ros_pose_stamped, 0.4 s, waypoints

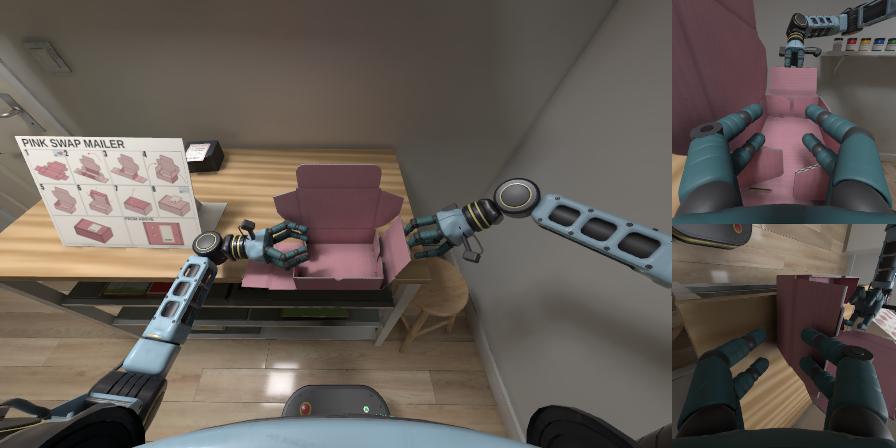R 441 -188 99, 5 68 -73, -3 73 68, 34, tips 19 -25 131, 19 25 131, -19 26 131, -19 -26 131. L 450 81 91, 7 -100 0, -100 -7 0, 43, tips 19 30 131, 19 -30 131, -19 -30 131, -19 30 131. Base. Head 0 50. Camera 128 -1 549, 64 0 -77, 0 -100 0
right_pose: {position: {x: 0.4407, y: -0.1876, z: 0.0990}, orientation: {x: -0.004, y: 0.930, z: 0.367, w: 0.026}}
right_gripper: {position: 0.0345}
right_thumb: {thumb_x: 0.0185, thumb_y: -0.0254, thumb_z: 0.1313}
right_index: {index_x: 0.0186, index_y: 0.0252, index_z: 0.1310}
right_middle: {middle_x: -0.0186, middle_y: 0.0257, middle_z: 0.1311}
right_ring: {ring_x: -0.0186, ring_y: -0.0256, ring_z: 0.1307}
left_pose: {position: {x: 0.4495, y: 0.0811, z: 0.0905}, orientation: {x: 0.517, y: -0.483, z: 0.516, w: 0.484}}
left_gripper: {position: 0.0434}
left_thumb: {thumb_x: 0.0186, thumb_y: 0.0297, thumb_z: 0.1314}
left_index: {index_x: 0.0186, index_y: -0.0299, index_z: 0.1313}
left_middle: {middle_x: -0.0186, middle_y: -0.0297, middle_z: 0.1311}
left_ring: {ring_x: -0.0186, ring_y: 0.0296, ring_z: 0.1313}
base: {forward: 0.0000, left: 0.0000, turn_left: 0.000}
head: {pan: -0.001, tilt: 0.871}

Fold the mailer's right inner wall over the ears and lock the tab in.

right_pose: {position: {x: 0.4420, y: -0.1332, z: 0.1117}, orientation: {x: -0.001, y: 0.967, z: 0.254, w: 0.029}}
right_gripper: {position: 0.0350}
right_index: {index_x: 0.0186, index_y: 0.0252, index_z: 0.1305}
right_middle: {middle_x: -0.0186, middle_y: 0.0247, middle_z: 0.1311}
right_ring: {ring_x: -0.0186, ring_y: -0.0258, ring_z: 0.1307}
left_pose: {position: {x: 0.4491, y: 0.0806, z: 0.0841}, orientation: {x: 0.517, y: -0.483, z: 0.514, w: 0.486}}
left_gripper: {position: 0.0435}
left_thumb: {thumb_x: 0.0186, thumb_y: 0.0291, thumb_z: 0.1314}
left_index: {index_x: 0.0186, index_y: -0.0295, index_z: 0.1312}
left_middle: {middle_x: -0.0186, middle_y: -0.0310, middle_z: 0.1312}
left_ring: {ring_x: -0.0186, ring_y: 0.0334, ring_z: 0.1311}
